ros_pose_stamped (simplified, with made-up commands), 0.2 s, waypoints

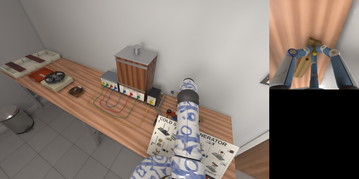R 682 -207 844, 10 -10 -99, 63 -77 14, 11, tips 0 -12 145, 11 7 146, -13 7 146. Base. Camera 23 156 1609, 73 4 -69, 6 -100 0
pose: {position: {x: 0.6823, y: -0.2068, z: 0.8437}, orientation: {x: 0.939, y: 0.336, z: 0.030, w: 0.062}}
gripper: {position: 0.0106}
thumb: {thumb_x: 0.0000, thumb_y: -0.0125, thumb_z: 0.1452}
index: {index_x: 0.0109, index_y: 0.0065, index_z: 0.1460}
middle: {middle_x: -0.0128, middle_y: 0.0073, middle_z: 0.1459}
base: {forward: 0.0000, left: 0.0000, turn_left: 0.000}

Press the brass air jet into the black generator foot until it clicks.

pose: {position: {x: 0.6814, y: -0.2049, z: 0.8664}, orientation: {x: 0.941, y: 0.331, z: 0.034, w: 0.063}}
gripper: {position: 0.0290}
thumb: {thumb_x: 0.0000, thumb_y: 0.0152, thumb_z: 0.1257}
index: {index_x: -0.0236, index_y: -0.0136, index_z: 0.1145}
middle: {middle_x: 0.0219, middle_y: -0.0127, middle_z: 0.1154}
